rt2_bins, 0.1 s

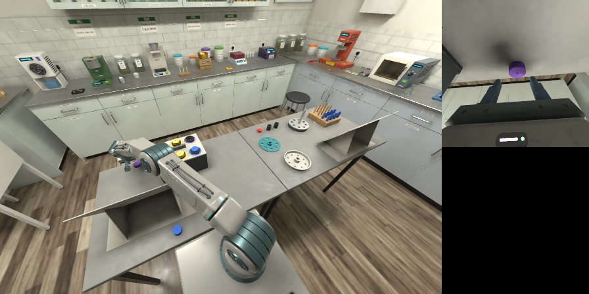R 769 352 905, 46 -1 -89, 1 100 -1, 62. Base. Camera -3 116 1623, 64 -30 -71, -42 -91 0

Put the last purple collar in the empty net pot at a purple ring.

0 129 129 124 128 128 128 111 128 128 128
